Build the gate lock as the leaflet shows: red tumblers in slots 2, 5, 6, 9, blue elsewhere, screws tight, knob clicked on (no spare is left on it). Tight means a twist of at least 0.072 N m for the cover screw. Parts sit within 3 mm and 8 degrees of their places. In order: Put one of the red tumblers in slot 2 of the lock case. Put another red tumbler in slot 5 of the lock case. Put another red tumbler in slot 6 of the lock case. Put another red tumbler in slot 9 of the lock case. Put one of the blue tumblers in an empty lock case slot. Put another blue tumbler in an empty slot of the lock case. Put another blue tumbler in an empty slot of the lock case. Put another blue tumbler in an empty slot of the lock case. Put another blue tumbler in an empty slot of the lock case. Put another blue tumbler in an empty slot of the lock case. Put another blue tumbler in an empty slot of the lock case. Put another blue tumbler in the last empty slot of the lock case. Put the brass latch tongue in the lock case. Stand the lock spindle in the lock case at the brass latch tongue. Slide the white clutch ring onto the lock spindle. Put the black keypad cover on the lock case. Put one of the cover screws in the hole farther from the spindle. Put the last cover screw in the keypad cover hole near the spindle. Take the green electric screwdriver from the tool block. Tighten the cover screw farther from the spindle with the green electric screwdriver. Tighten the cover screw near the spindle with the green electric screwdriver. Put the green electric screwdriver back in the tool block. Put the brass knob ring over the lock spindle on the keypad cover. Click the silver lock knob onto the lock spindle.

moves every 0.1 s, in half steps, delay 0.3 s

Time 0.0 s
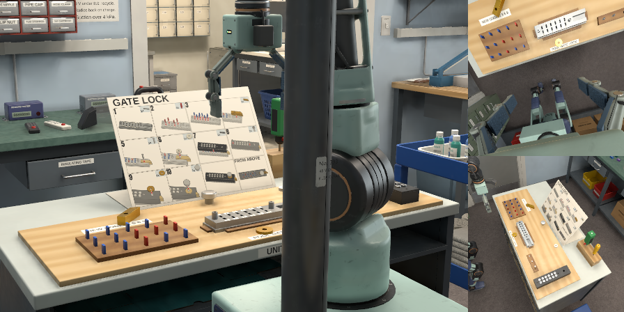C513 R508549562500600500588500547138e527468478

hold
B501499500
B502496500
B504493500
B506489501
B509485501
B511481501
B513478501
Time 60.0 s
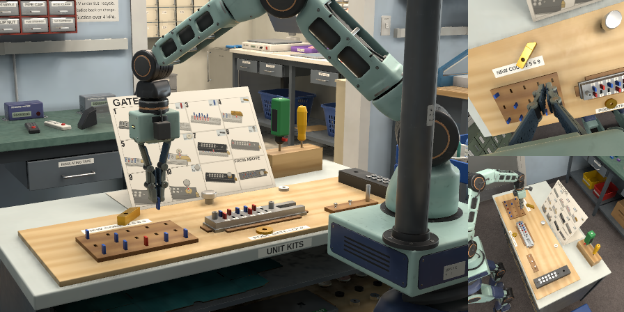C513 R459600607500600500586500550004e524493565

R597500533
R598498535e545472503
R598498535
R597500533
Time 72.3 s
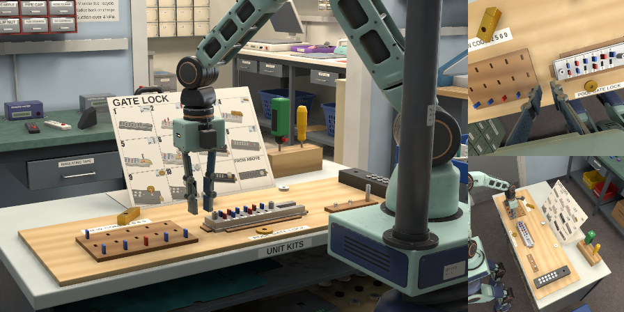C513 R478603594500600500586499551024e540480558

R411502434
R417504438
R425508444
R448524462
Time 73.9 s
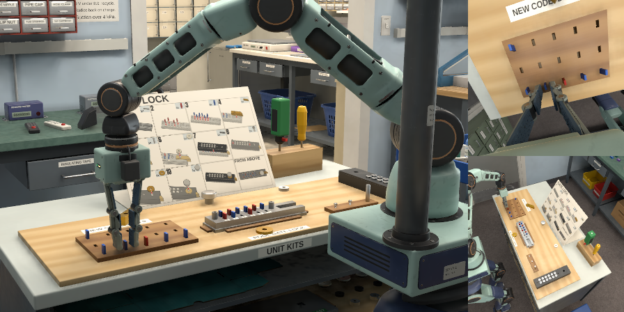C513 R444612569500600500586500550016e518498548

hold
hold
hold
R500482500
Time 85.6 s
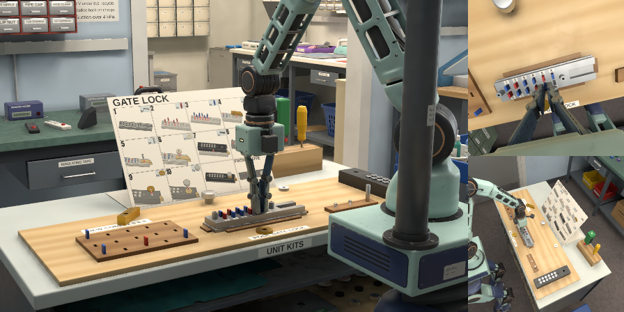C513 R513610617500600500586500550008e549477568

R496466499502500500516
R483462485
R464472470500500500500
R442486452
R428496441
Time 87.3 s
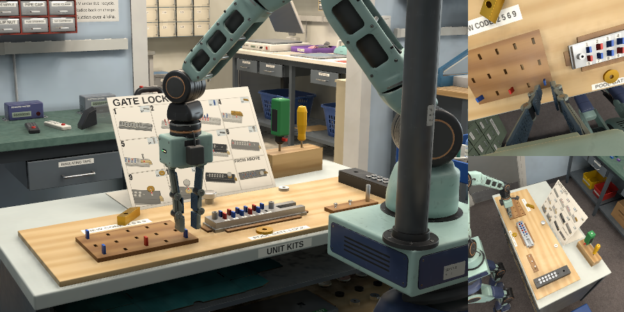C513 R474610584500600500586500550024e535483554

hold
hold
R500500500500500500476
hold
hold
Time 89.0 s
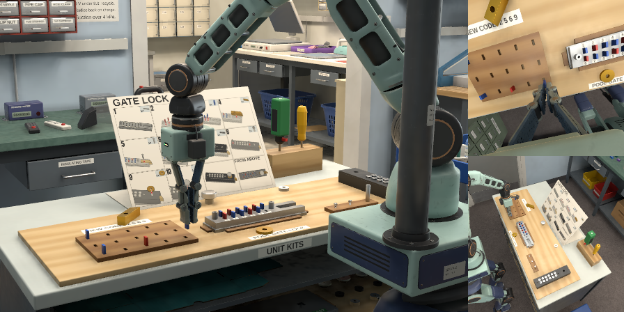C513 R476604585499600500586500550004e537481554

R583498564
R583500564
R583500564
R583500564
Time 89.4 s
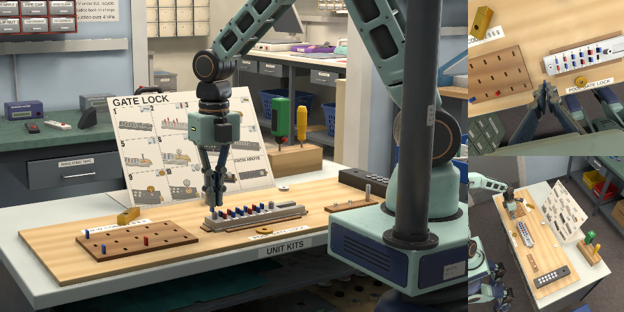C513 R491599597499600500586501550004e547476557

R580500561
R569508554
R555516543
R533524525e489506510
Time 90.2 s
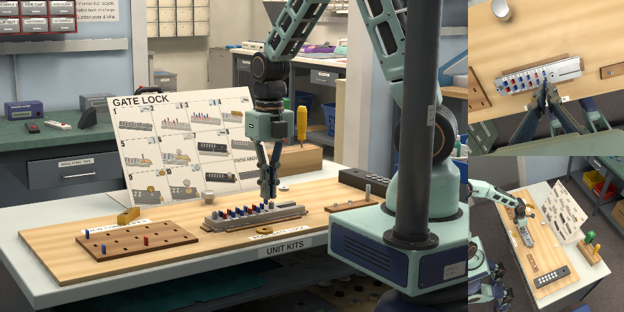C513 R519603618499600500586501550004e556473566

hold
hold
hold
hold
R498502500
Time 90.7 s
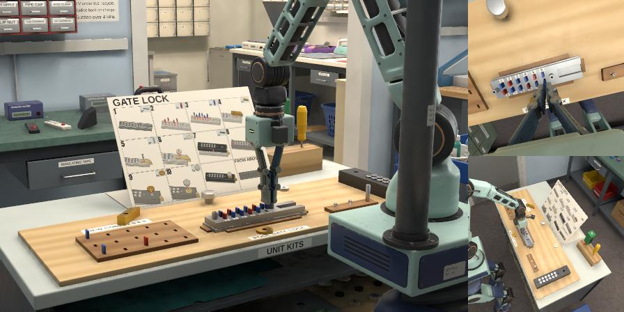C513 R519605618500600500586500550004e554474567

R498504500
R500506500
R500508500
R500510500
R500512500
R500512500
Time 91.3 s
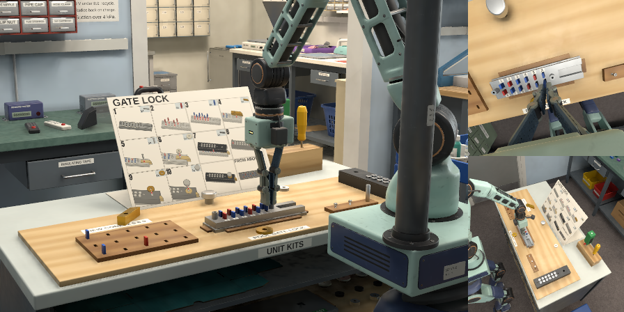C513 R519606618500600500586500550004e554474567

R500512500
R500512500
R500508500
hold
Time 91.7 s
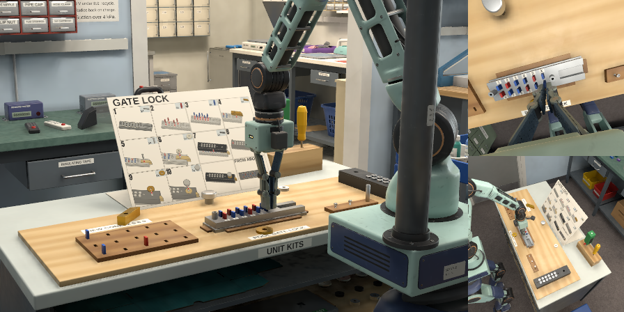C513 R519609619500600500586500550004e552475568

hold
R500500500500500500510
R500500500500500500503
hold
hold
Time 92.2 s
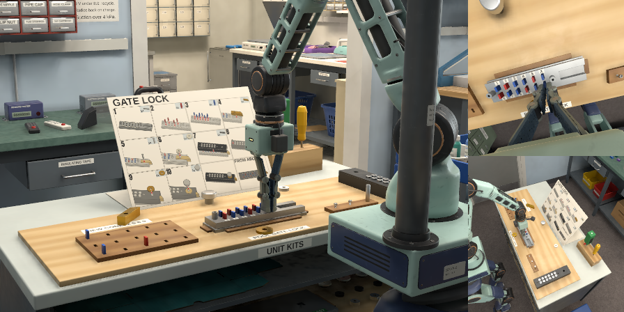C513 R519610619500600500586500550004e551476569

hold
hold
hold
R500482500
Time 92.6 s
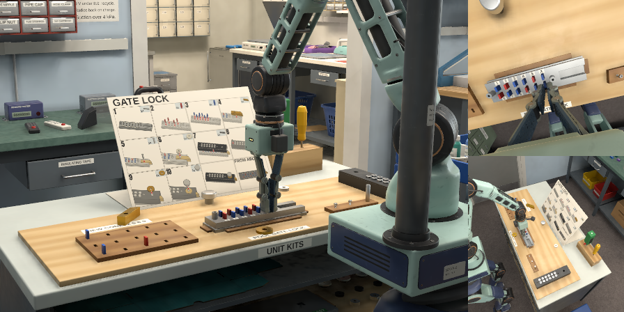C513 R519610619500600500586500550008e551476569

R496466499
R480462499500506500500
R456468501500512500500
R427482504500520500500
R408494504498526500530
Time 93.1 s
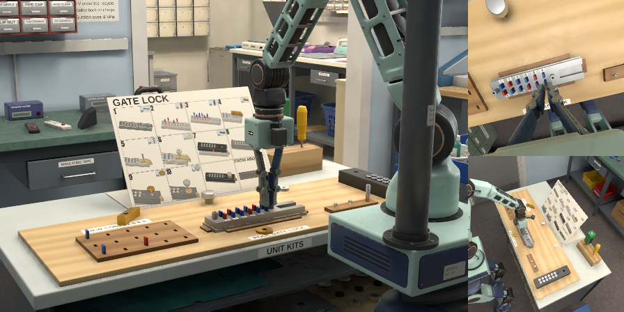C513 R518606618499600500587500550008e554475567

R400502504498530500500
R398502503500530500500
R398500503502530500500
R396500503501530502500e435542494
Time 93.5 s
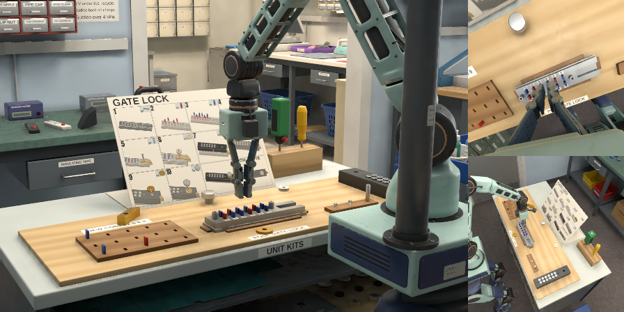C513 R502602619500600500594500535010e548477566

R398502503500530502500
R400502504500530502500
R398502505500530502500
R398502505501530502500
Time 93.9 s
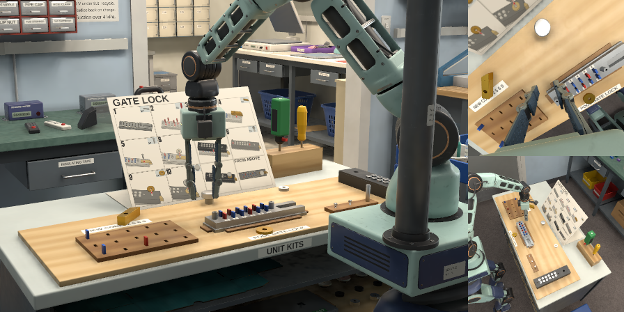C513 R479602620500600500599500513038e533486566

R400502504501530502500
R402502504500530502500
R412506505500526502500
R429512505501520502500
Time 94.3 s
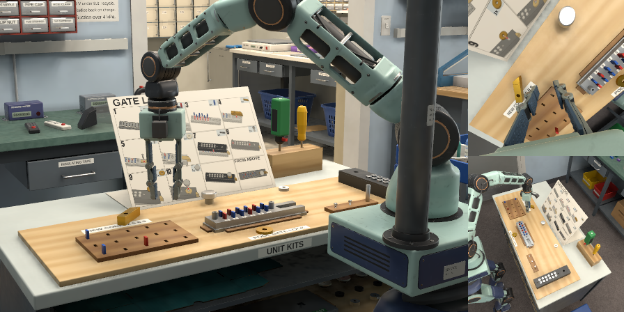C513 R457602620501600500599499490038e520498567

R456516503501512502500
R481520501
R495518503
R498510501500500502500
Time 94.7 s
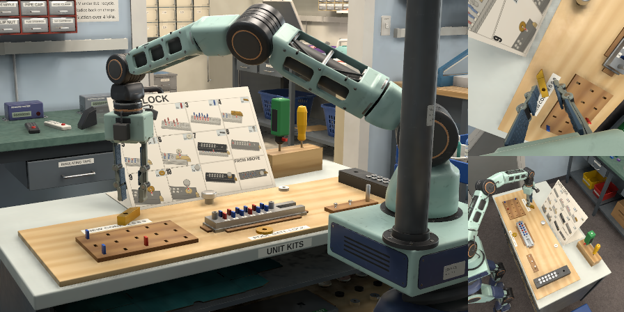C513 R440604621501600500596499472038e510514571

R498504500
hold
hold
hold
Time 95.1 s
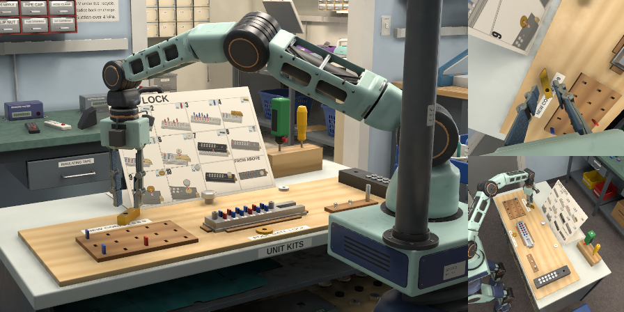C513 R438607621500600500596500471038e508517572

hold
R500514500
R500526500
R500526500500500502500
R500514500
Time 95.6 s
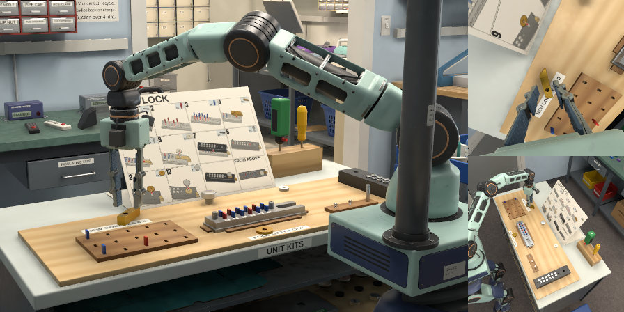C513 R438607621500600500596500471038e508517572

hold
R500502500
R500502500500500500462
hold
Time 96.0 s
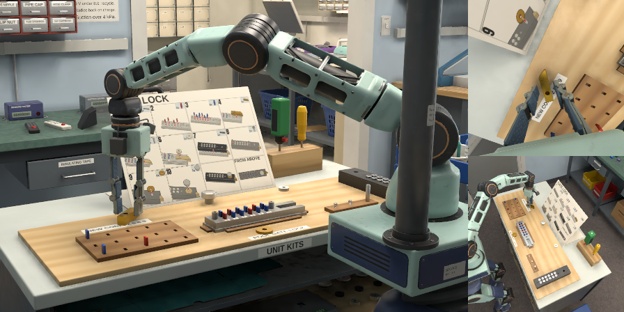C513 R438612621499600500596501471038e507518572

hold
hold
hold
hold
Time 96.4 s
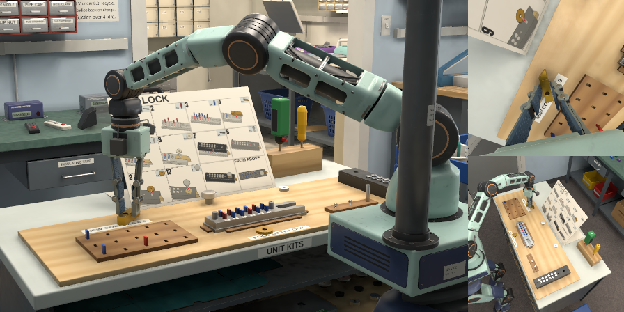C513 R438612621499600500596501471020e507518572

hold
hold
R500484500
R502468499
R510446500502504500500
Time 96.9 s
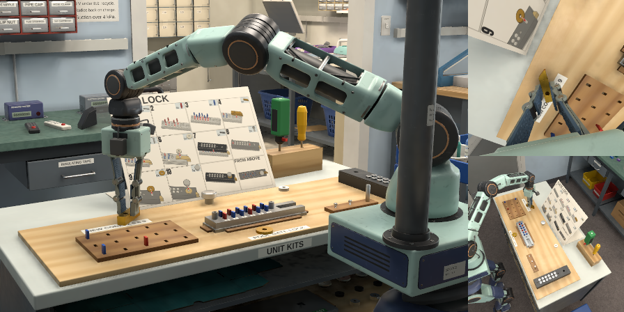C513 R438612621499600500596501471019e507518572

R526436502500508500500
R560448507500514498500
R590472512500520498500e540432473
R607488510499524498500e544434472
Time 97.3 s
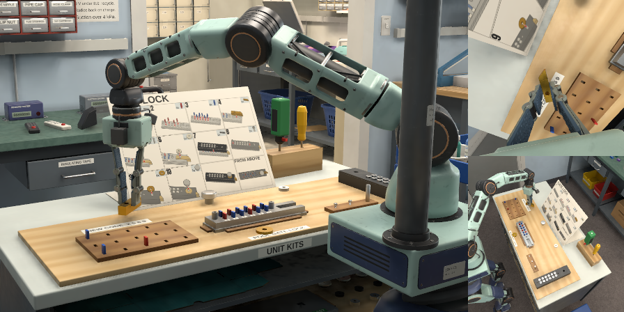C513 R440604621499600500595501469019e509515571

R610494513499526498500
R610498513500524498500
R612498514500524498500
R611498511500524498500
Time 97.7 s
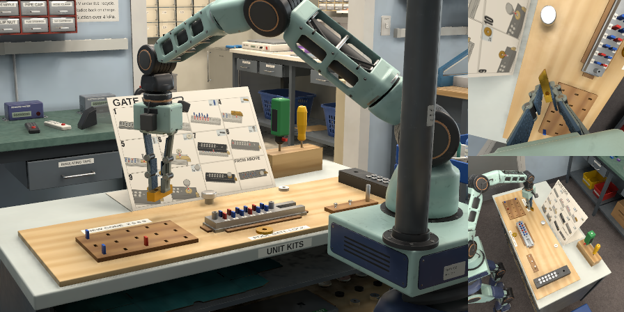C513 R459599623499600500589501455019e518501566

R608498513499524498500
R610498513499526498500
R612496514500526498500
R610496513500524498500
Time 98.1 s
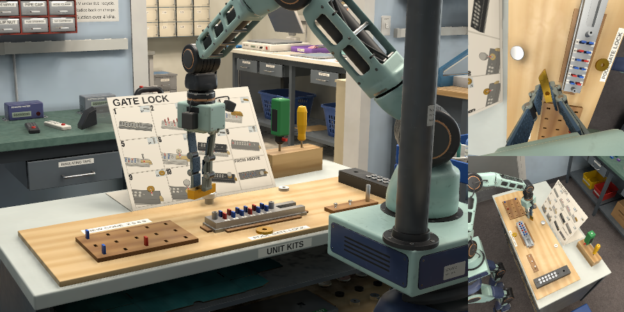C513 R483599626499600500580501440019e529489564

R608498513499524498500e539476500
R608498515499524498500e537478499
R606500512500524498500
R596508512500522498500
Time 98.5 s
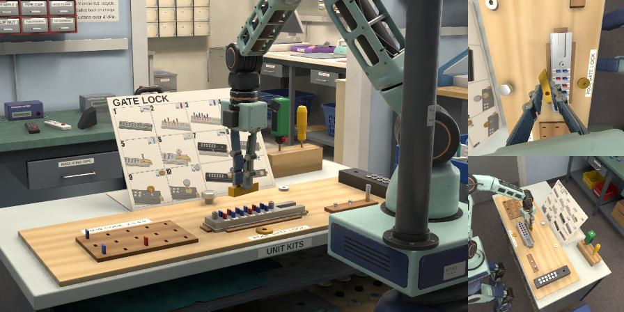C513 R507599629499600500567501425019e540481564

R578518509500518498500
R546526507500510498500
R518526500
R504520499
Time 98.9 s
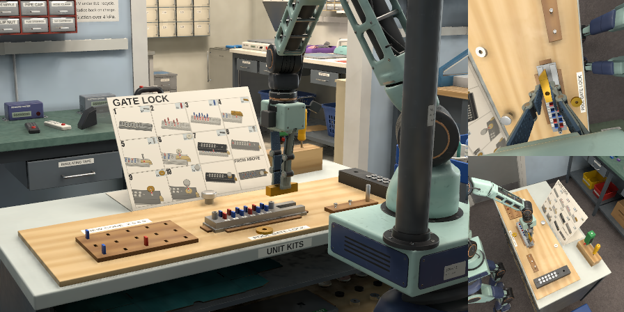C513 R529600632499600500553501415019e548477565

R502510500
hold
R500500500
hold
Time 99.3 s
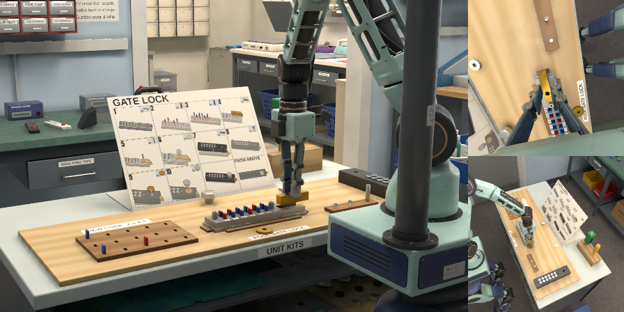C513 R533605632500600500551500414019e547477567

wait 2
R498500500
R496502499500502500500
R498504500
R499506498
R500510498
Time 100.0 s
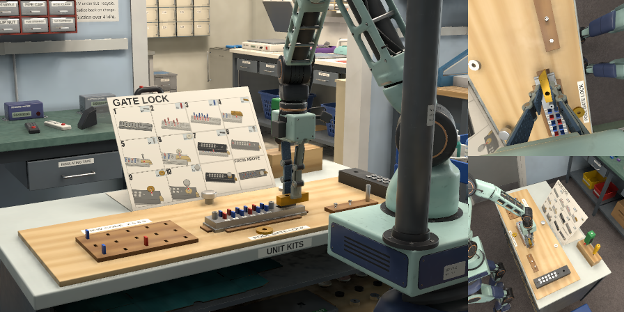C513 R533606632500600500551500414019e547478568

R500510500
R500496500
hold
hold
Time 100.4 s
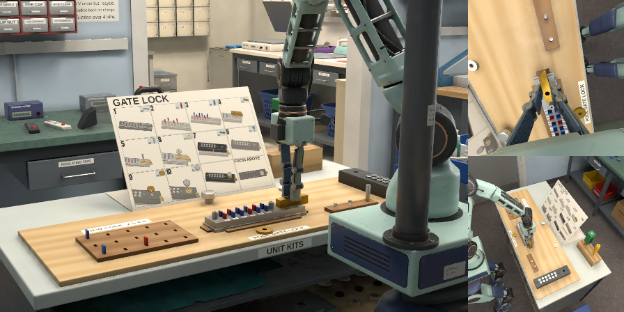C513 R533608632500600501550501413019e546478568

hold
hold
hold
hold
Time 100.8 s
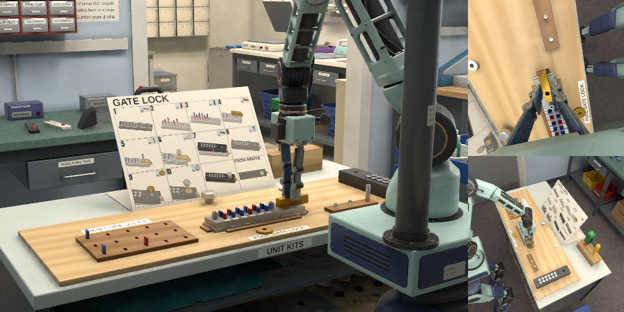C513 R533607632500600500550500413019e546478568

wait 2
R500500502
R500502502
R500506500
R502508500
R502508500
R500508500
R500508500
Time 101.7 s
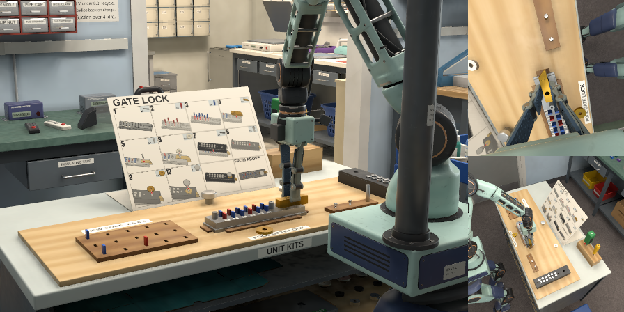C513 R533608632500600500550500413019e546479569

R500508500
hold
hold
R500502500500500500510
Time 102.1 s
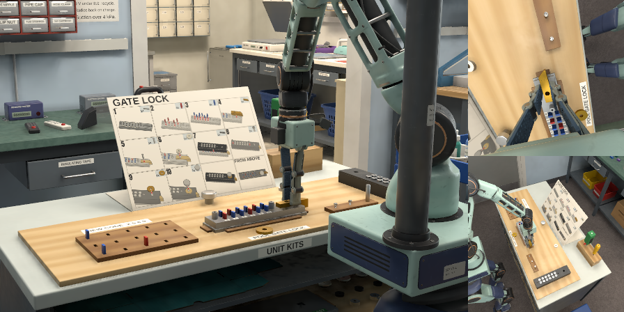C513 R533610632500600500550500413019e544479570

hold
hold
hold
hold
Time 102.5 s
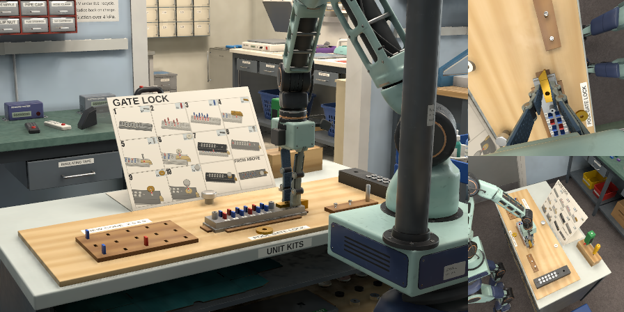C513 R533610632499600500550501413023e544480570

hold
R500486500
R502470500
R512450503
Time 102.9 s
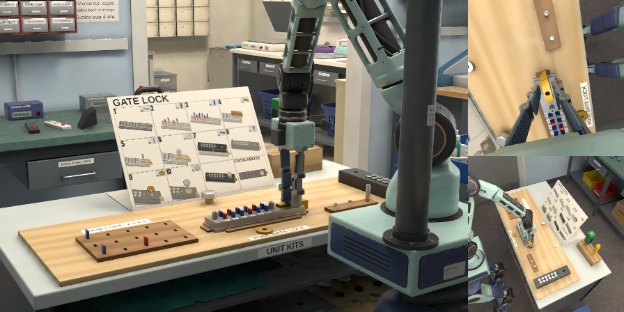C513 R533610633499600500550501413029e544480570

R526444511
R559458521
R587480530
R603494534
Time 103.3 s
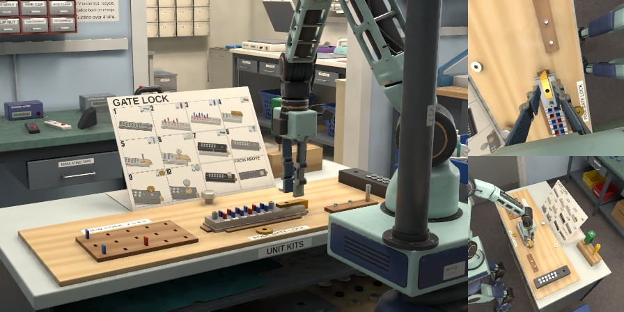C513 R535603633499600500550501413030e548477568

R605500535
R605500535
R604500536
R593500532
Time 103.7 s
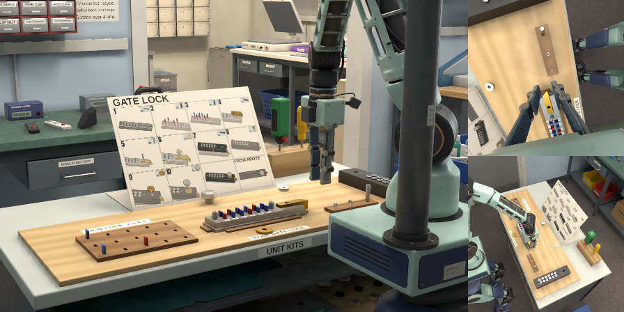C513 R553598639499600500550501413030e557474570

R580502526
R555506518
R530510512e490510522
R513510507e488508514
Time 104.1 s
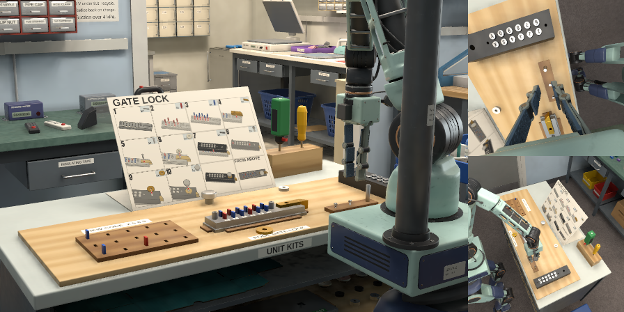C513 R575598647499600500550501413030e561475578

R507508504
hold
hold
hold
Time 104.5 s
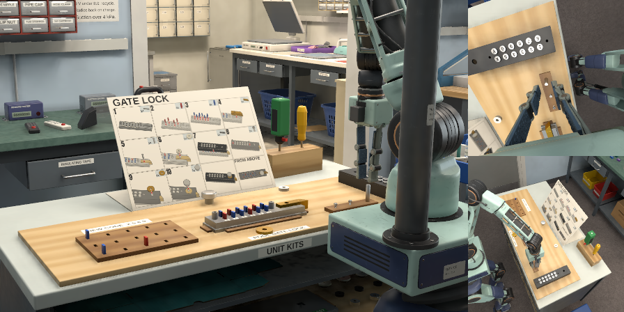C513 R581600649499600500550500413030e560477583

hold
hold
R500512500
R500526498
R500534498
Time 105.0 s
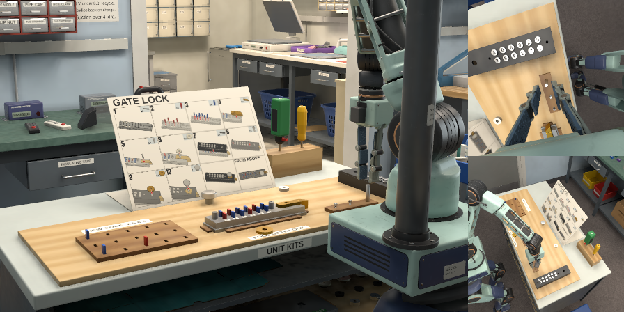C513 R581600649500600500550501413030e560477583

R500530500
R500522500
R500514498
R500506498
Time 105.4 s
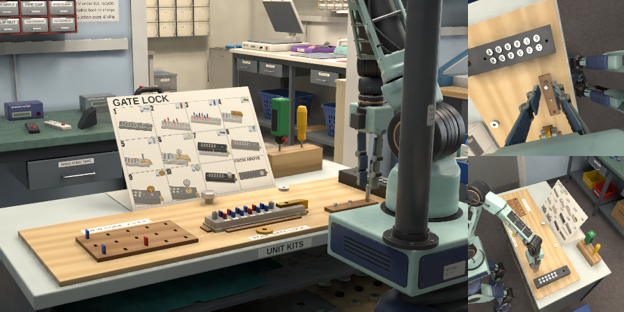C513 R581605649500600500550500413030e559478586

hold
hold
R500500502500500500470
hold
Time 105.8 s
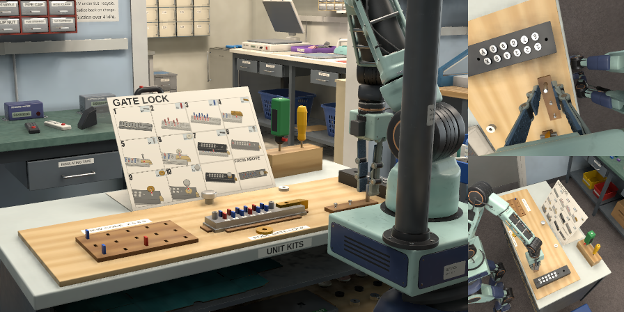C513 R582609649500600500550500413030e559480588

hold
hold
hold
hold
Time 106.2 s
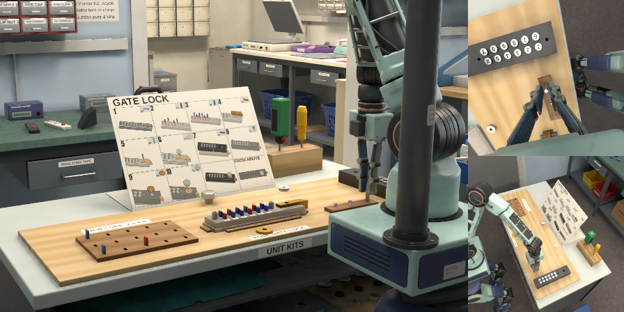C513 R581609649500600500550500413010e559480588

hold
hold
R500486500
R498468500
R493450496
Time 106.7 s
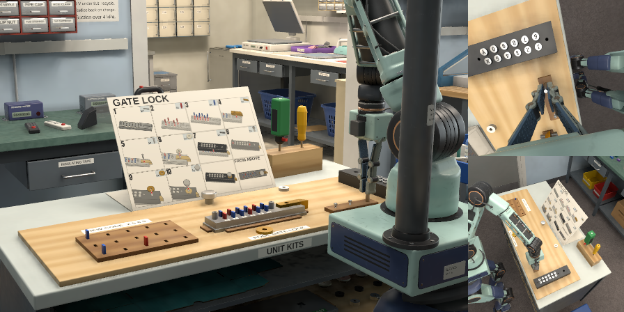C513 R581609649500600500550500413008e559480588

R481440493
R452448484
R424464475
R407484468
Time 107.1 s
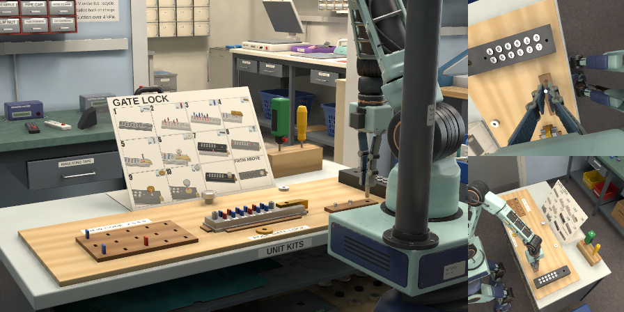C513 R581602649499600501550501413008e560477583

R403496465
R402500465
R402500465
R403500465
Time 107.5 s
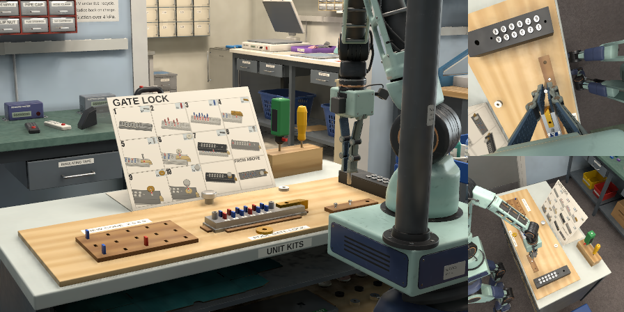C513 R566594644500600501550501413008e561473572

R405502466
R417510469e467510483
R432518475
R460524486
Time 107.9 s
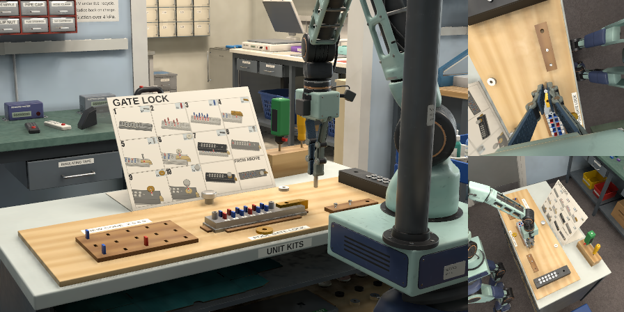C513 R545594636500600500550500413008e558473566

R486524497
R498518500
R500510500
R498504500
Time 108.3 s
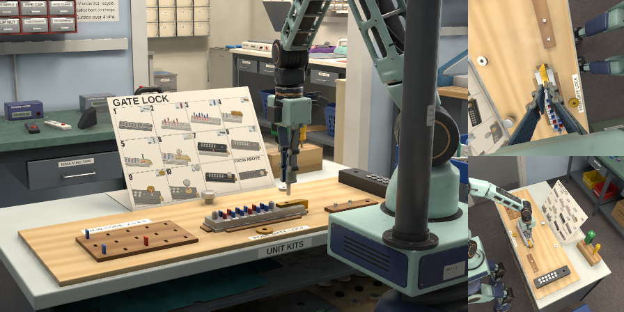C513 R530597631500600500550500413008e551475563

hold
hold
R500500500
hold
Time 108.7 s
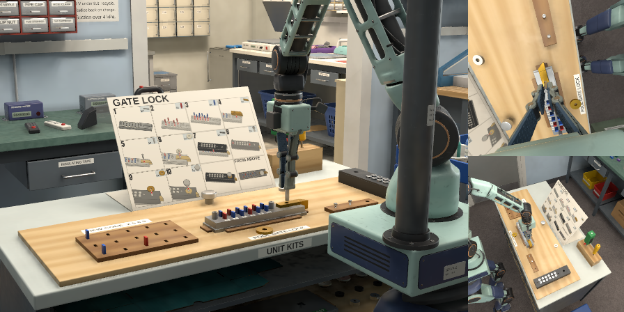C513 R530600631500600500550500413008e550476565

hold
R500502500
hold
R500506502
R500508502
R500510500
R502512500
R502512500
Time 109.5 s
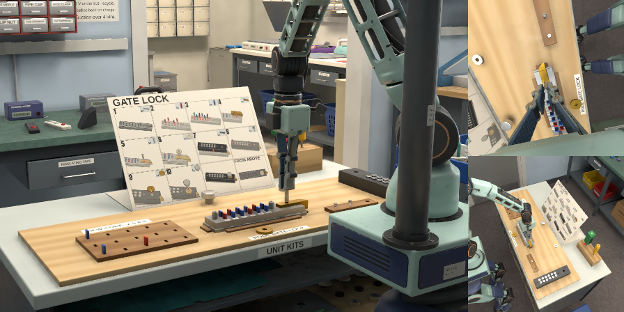C513 R530601631500600500550500413008e549476565

R500510500
R500510500
R500510498
R500512500
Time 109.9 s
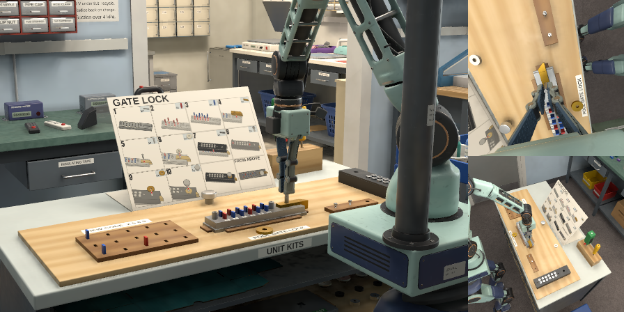C513 R530603631499600500550500413008e548477566

R500512500
R500508500
hold
hold
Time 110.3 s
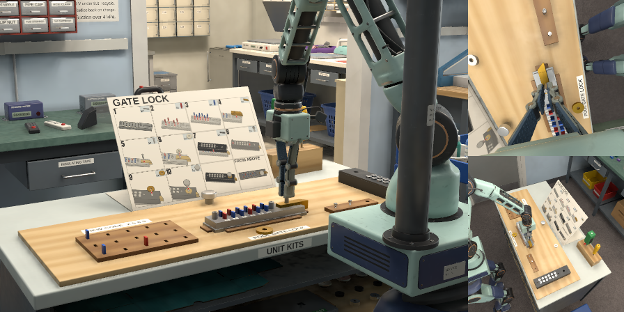C513 R530606631500600500550500413008e546478567

R500502500498500500513
hold
R500500500500500500500
hold
